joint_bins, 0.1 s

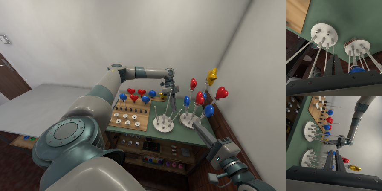R joints 10 2 -24 138 -141 66 -105, 499 86 240, 52 84 -12, 6 10 99, 9. L joints 85 51 -92 86 122 -78 -66, 604 254 147, -22 -52 -83, 98 -14 -17, 5. Torso joints 703. Base. Head 46 38. Camera 114 64 650, 54 57 -62, 72 -69 0

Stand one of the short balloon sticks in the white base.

128 128 128 128 128 128 128 19 127 128 128 128 127 129 127 0 128 128 128 128 128 128
